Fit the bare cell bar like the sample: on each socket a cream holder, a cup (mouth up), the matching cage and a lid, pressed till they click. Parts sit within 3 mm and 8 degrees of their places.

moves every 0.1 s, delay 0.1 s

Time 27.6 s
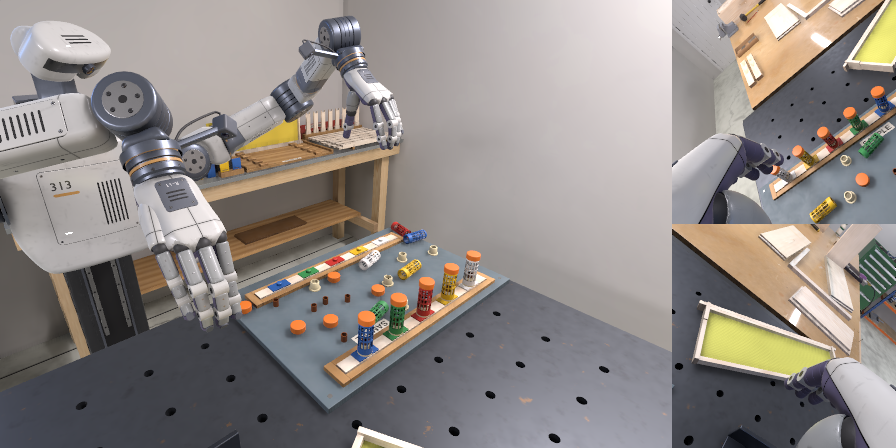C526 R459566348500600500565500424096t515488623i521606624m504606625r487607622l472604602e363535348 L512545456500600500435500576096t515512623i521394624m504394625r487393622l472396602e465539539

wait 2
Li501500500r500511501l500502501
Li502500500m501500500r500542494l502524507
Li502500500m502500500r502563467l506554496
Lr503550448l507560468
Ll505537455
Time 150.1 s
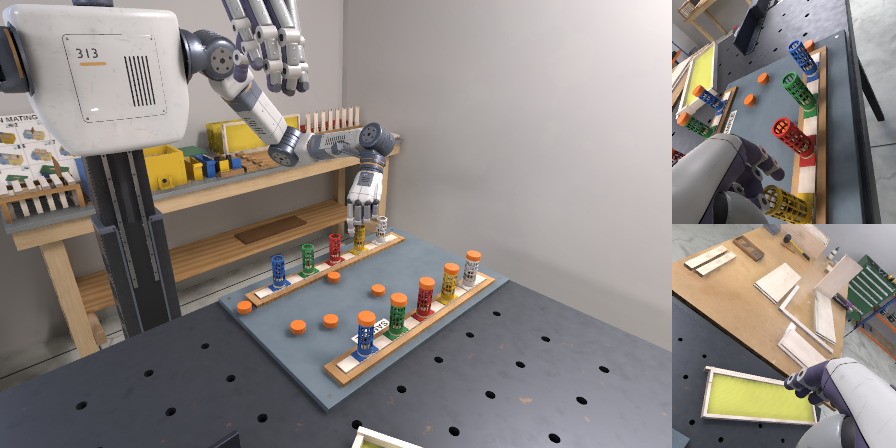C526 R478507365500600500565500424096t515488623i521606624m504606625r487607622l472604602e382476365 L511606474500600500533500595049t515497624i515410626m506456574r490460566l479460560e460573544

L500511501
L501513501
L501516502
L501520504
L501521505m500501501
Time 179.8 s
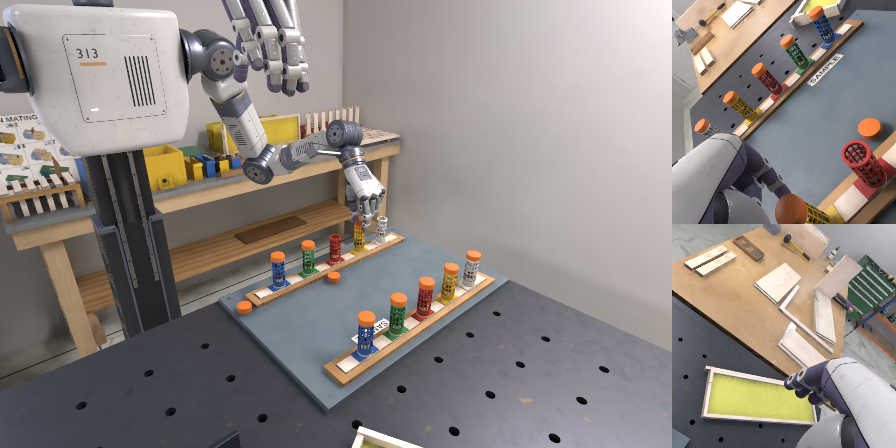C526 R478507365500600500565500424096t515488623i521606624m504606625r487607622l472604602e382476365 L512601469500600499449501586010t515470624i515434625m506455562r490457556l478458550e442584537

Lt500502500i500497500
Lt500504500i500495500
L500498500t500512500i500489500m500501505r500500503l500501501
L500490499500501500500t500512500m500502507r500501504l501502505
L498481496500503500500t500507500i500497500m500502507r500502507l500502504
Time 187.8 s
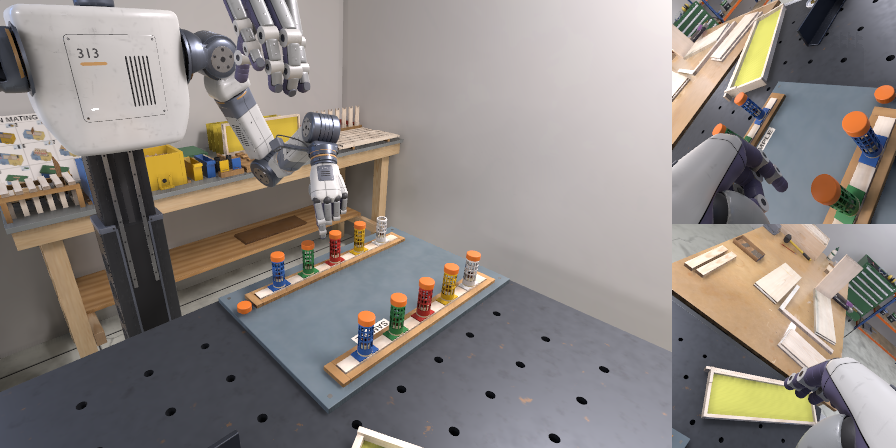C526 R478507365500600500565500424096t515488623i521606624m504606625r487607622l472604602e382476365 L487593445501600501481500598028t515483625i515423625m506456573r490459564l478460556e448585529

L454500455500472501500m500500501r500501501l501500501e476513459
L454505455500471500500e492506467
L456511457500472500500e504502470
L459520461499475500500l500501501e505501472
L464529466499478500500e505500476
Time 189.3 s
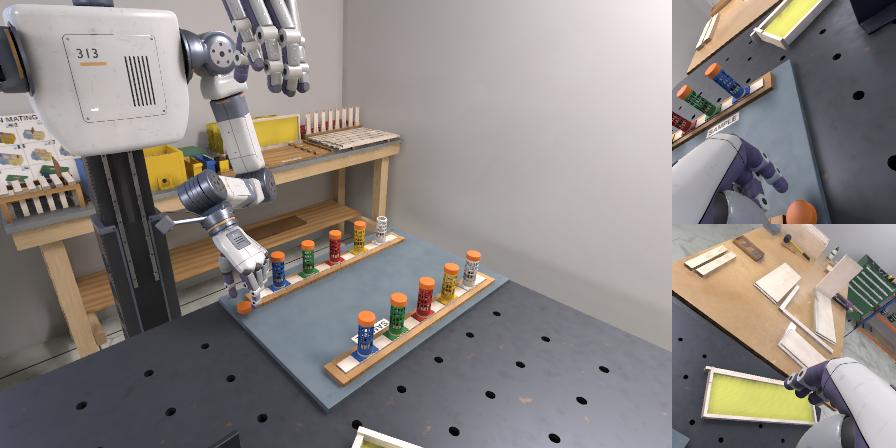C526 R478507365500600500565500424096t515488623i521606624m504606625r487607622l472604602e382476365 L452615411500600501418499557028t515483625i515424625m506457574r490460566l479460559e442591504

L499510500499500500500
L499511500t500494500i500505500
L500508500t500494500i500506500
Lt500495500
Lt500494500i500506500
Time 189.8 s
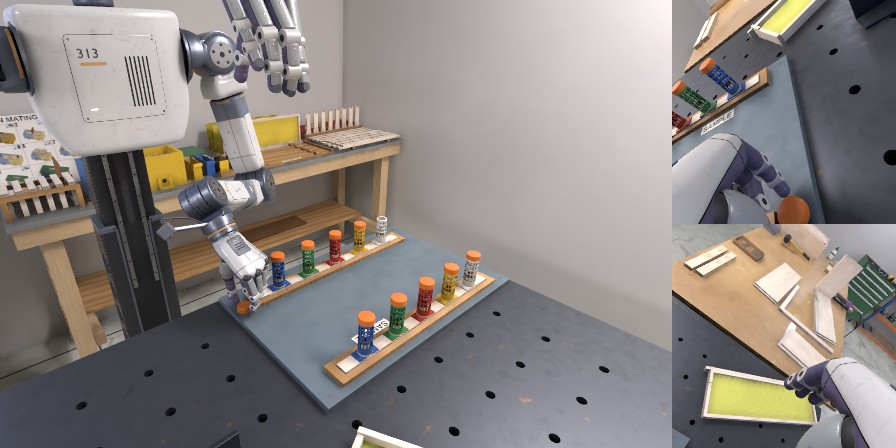C526 R478507365500600500565500424096t515488623i521606624m504606625r487607622l472604602e382476365 L452619411500600500418500557018t515476625i515430626m506457574r490460566l479460559e442591506

Lt500494500i500506500
Lt501491498i501508498
Lt502475491i504524491m500500497r500499498l500500498
L500498500t505461481i508537481r500500497
L500488500t505458478i508540478m500500497r500500497l500500497
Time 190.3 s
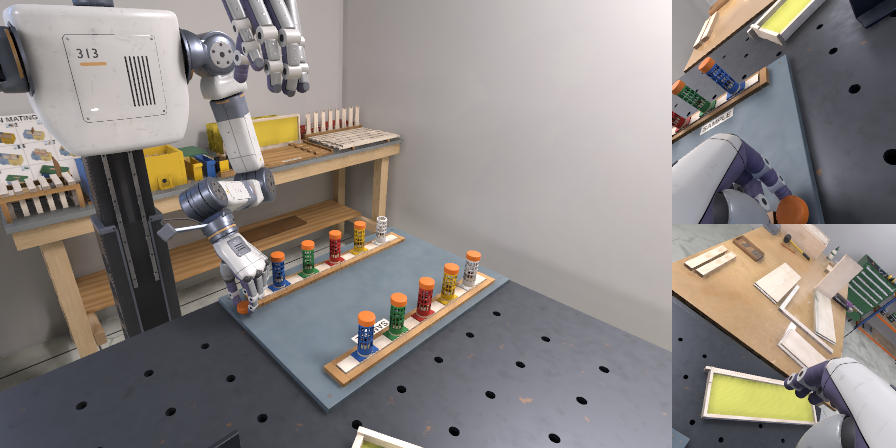C526 R478507365500600500565500424096t515488623i521606624m504606625r487607622l472604602e381476365 L452619411500600500418500557011t515471625i515435625m506456573r490460565l479460558e442591506

L500474500t506457478i509542477m500500497r500500497
L500457500m500500497r500500497l501499498
L504446503t505459479m500500497r500500497l501499498e509497479
L517451516m500500497r500500497l500499498e517495491
L532461529501499500500e523494510
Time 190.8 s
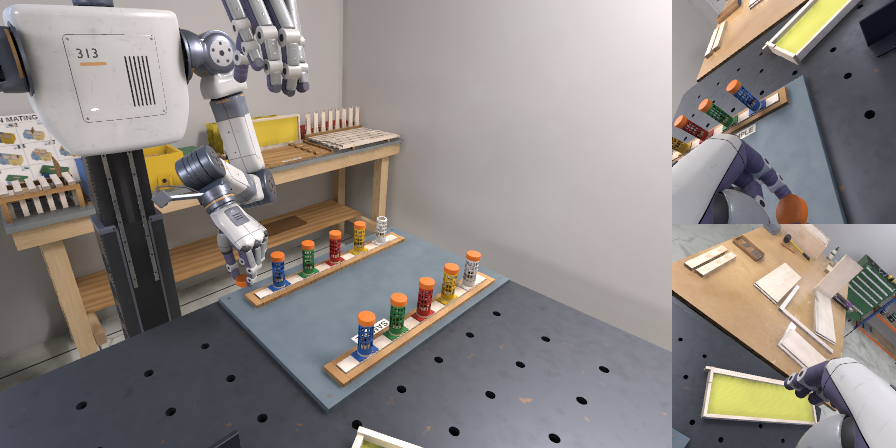C526 R477507365500600500565500424096t515488623i521606624m504606625r487607622l472604602e382476365 L453600412500600499418500557009t515470624i515434625m507456568r490460560l479459555e443591500

L544478540m500500497r500499497l500500498e524493530
L548491544500498500500e523490545
L549499546500498500500m500500497l500499498
L549500545500498500500
L550501545500498499500i509543476m500499498r499499499l500499499
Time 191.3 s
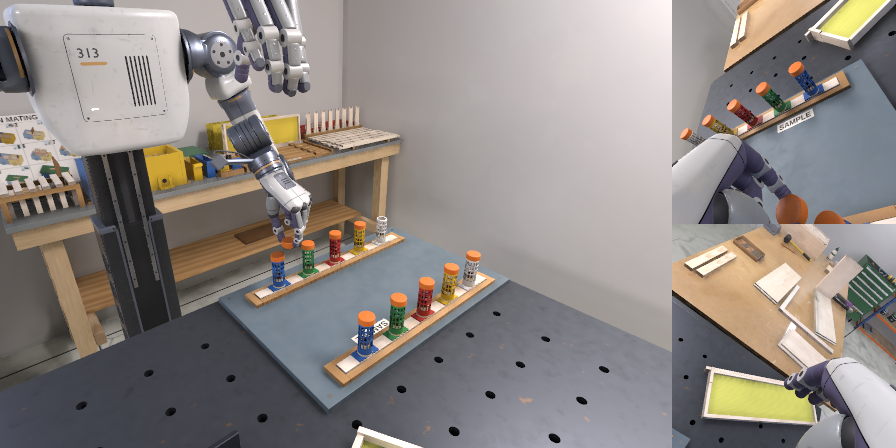C526 R478507365500600500565500424096t515488623i521606624m504606625r487607622l472604602e381476365 L475593433499600500416500555010t515470624i515434625m507456564r490459557l478459552e454586516

L549501545500498499500
L550500545500498500500
L550500545501498500500r500498499
L550500545501498499500
L550500545500498499500
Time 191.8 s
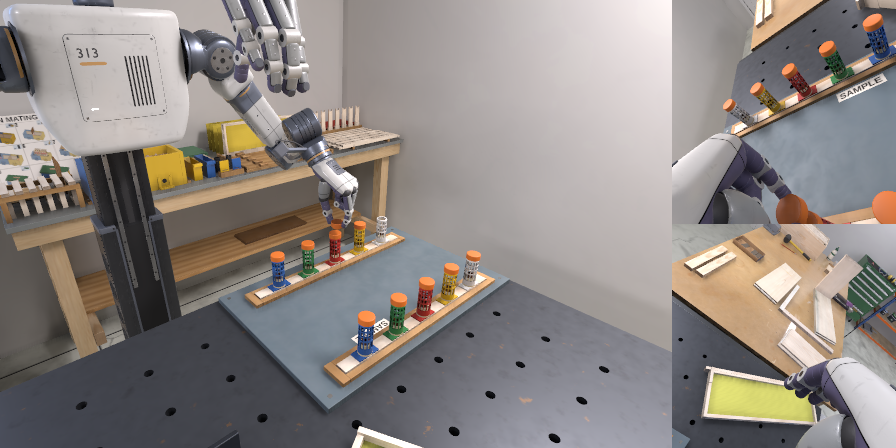C526 R478507365500600500565500424096t515488623i521606624m504606625r487607622l472604602e381476365 L500593457500600500415500552010t515470624i515434625m507455563r490457556l478458551e459575543

L549500545
L547501543500498500500
L540502537
L533505530
L522511519500499499500
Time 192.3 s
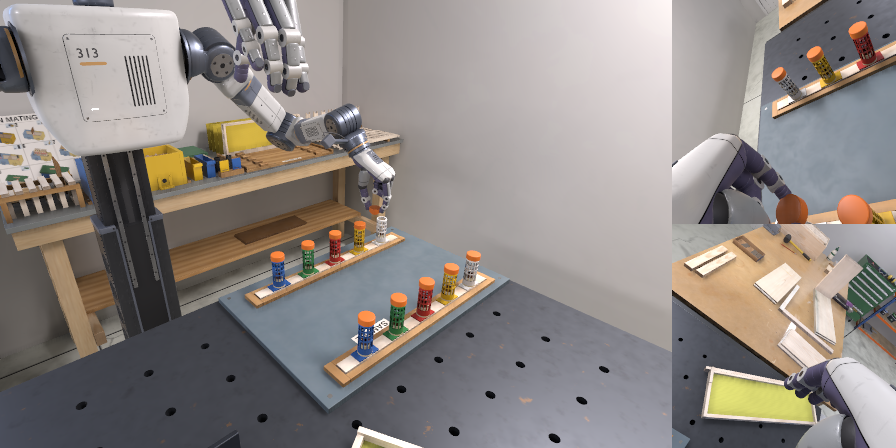C526 R478507365500600500565500424096t515488623i521606624m504606625r487607622l472604602e381476365 L523593478499600500413500550010t515470624i515434625m507455562r490457555l478458551e457565557

L510516509
L503513503
hold
hold
hold
L498500501500500499500
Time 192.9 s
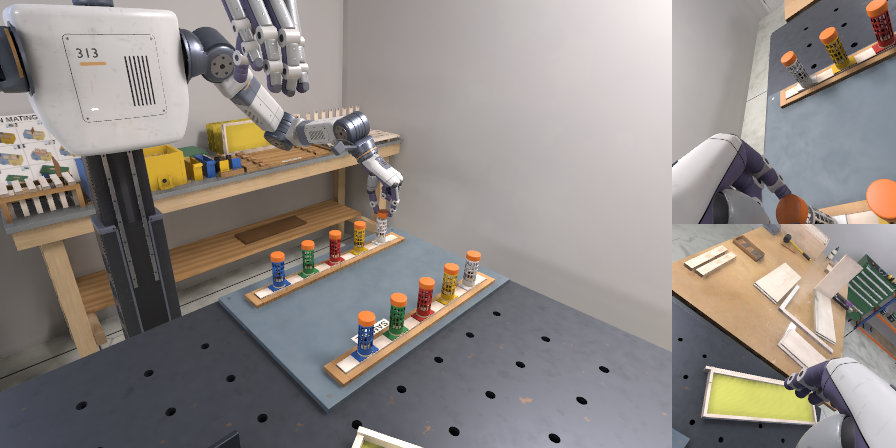C526 R478507365500600500565500424096t515488623i521606624m504606625r487607622l472604602e381476365 L527598482500600500413500549010t515470624i515434625m507455562r490457555l478458551e456564558

L497500501499500498500
hold
L499501500
L500503500
L500506500
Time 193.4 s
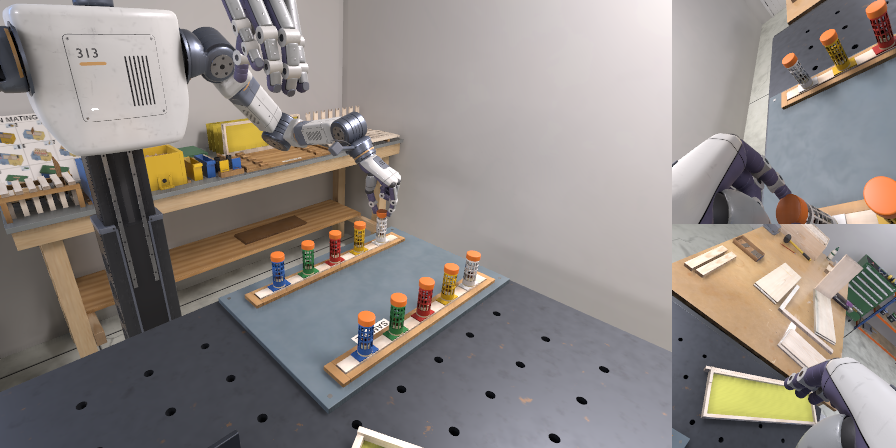C526 R477507365500600500565500424096t515488623i521606624m504606625r487607622l472604602e382476365 L527598482502600499413502549010t515470624i515434625m507455562r490457555l478458551e454565559

L500506500
L500505500
L500506500
L500509501
L500513502
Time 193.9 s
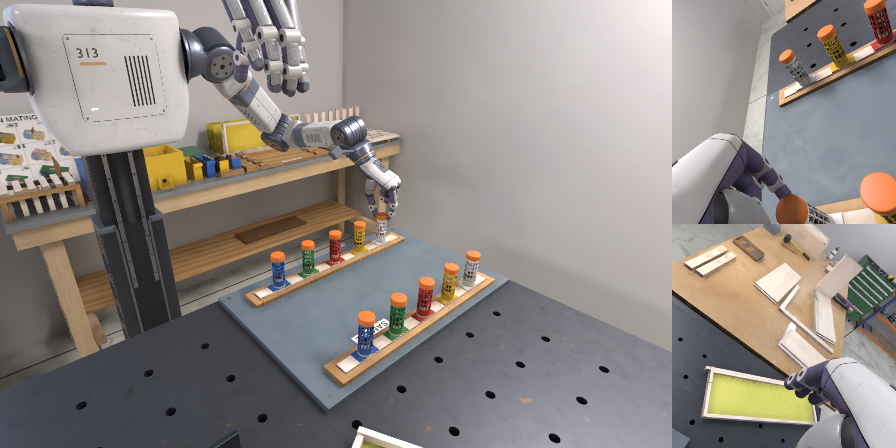C526 R477507365500600500565500424096t515488623i521606624m504606625r487607622l472604602e382476365 L527600482502600499413503549010t515470624i515434625m507455562r490457555l478458551e453566559

L500517502
L500518502i509543477
hold
L501511501
L501506500
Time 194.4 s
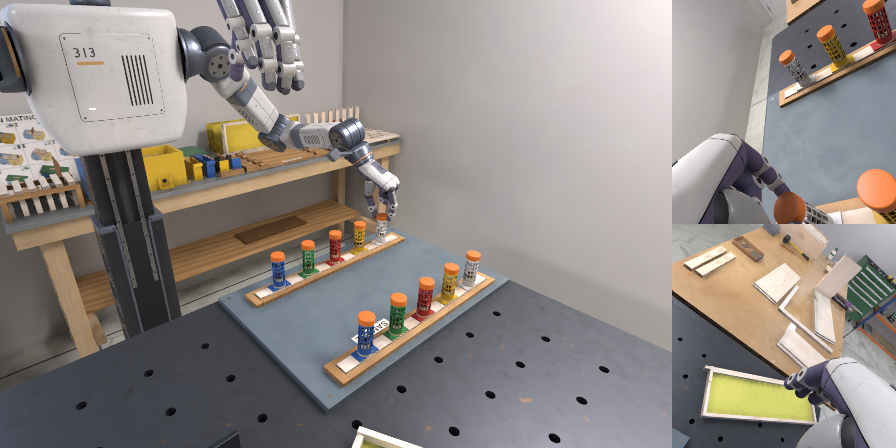C526 R476507365500600500565500424096t515488623i521606624m504606625r487607622l472604602e381476365 L526601483504600498413504549009t515468623i515432625m507455562r490457555l478458551e452566559

L501503500
L501500500
hold
hold
hold
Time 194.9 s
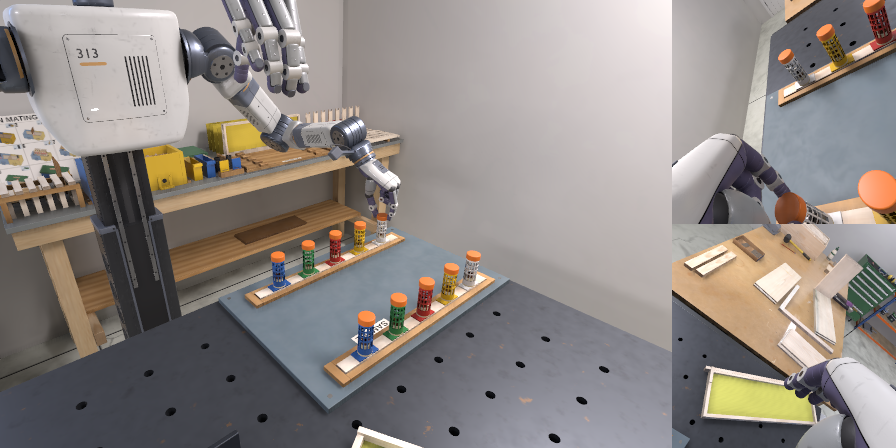C526 R478507365500600500565500424096t515488623i521606624m504606625r487607622l472604602e381476365 L527601482502600499413502549009t515468623i515432625m507455562r490457555l478458551e453566559

L500500500t502478492i504524492
L500500500500499500500t501500500i500501500
Lt500502500i500498500
Lt500503500i500496500
Lt500512500i500490500m500501503r500501502l500501501
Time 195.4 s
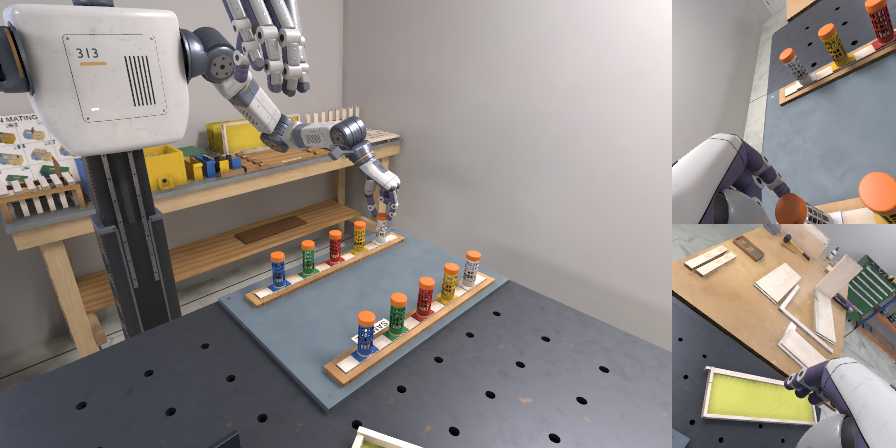C526 R478507365500600500565500424096t515488623i521606624m504606625r487607622l472604602e381476365 L527601482502600499413502549013t515471624i514430625m507455562r490457555l478458551e452566559

L500498500t501527499i501477499m500501507r500504503l501502505
L500490500t500528500i500477500m500501508r500501505l500501503
L500481498t500518500i500487500m500500506r500501503l501502505
L497470491m499500505r500500506l501501504
L494464483501499501500
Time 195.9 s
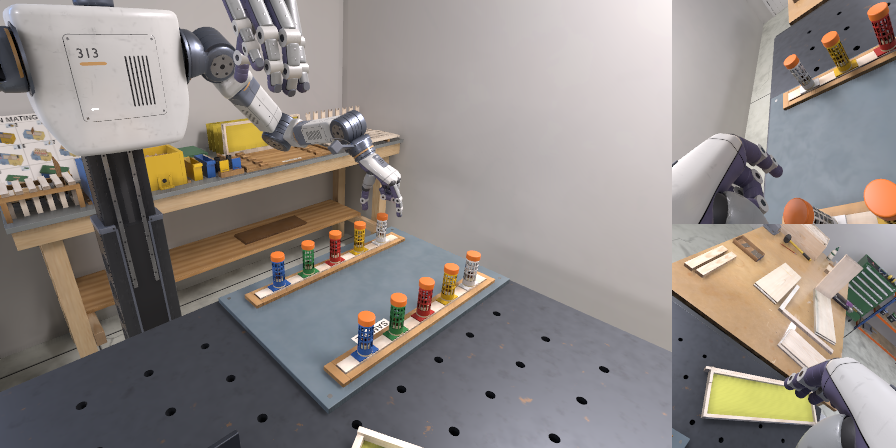C526 R478507365500600500565500424096t515488623i521606624m504606625r487607622l472604602e382476365 L526595482502600499413503548054t515500624i515405625m507457571r490459561l478460556e454565559

L492462479r500500504l500500502e530489491
L493464478501499502500m500500501
L493470481
L495475485500499501500
L497486492
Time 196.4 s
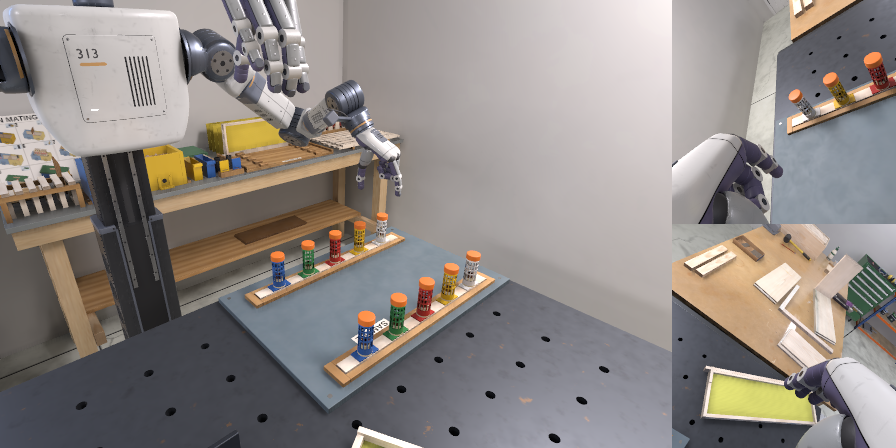C526 R478507365500600500565500424096t515488623i521606624m504606625r487607622l472604602e382476365 L523578472500600500412500547055t515501624i515406625m506457574r490460566l478461559e467560554

hold
L499500500
hold
hold
hold
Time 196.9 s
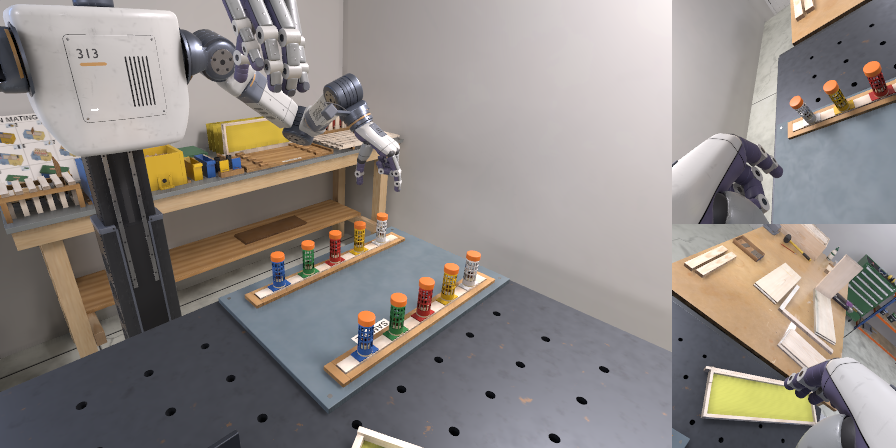C526 R478507365500600500565500424096t515488623i521606624m504606625r487607622l472604602e382476365 L522575471500600500412500547055t515501624i515406625m506457574r490460566l478461559e470559553

hold
hold
hold
hold
hold
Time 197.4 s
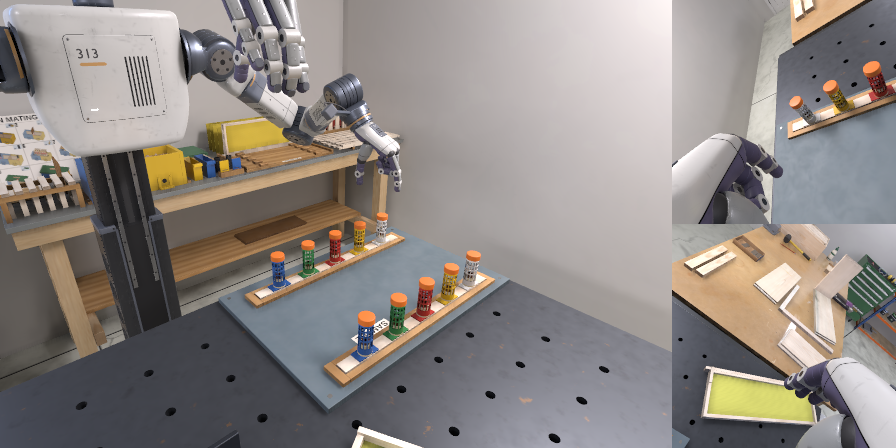C526 R478507365500600500565500424096t515488623i521606624m504606625r487607622l472604602e382476365 L522575471500600500412500547055t515501624i515406625m506457574r490460566l478461559e470559553

done
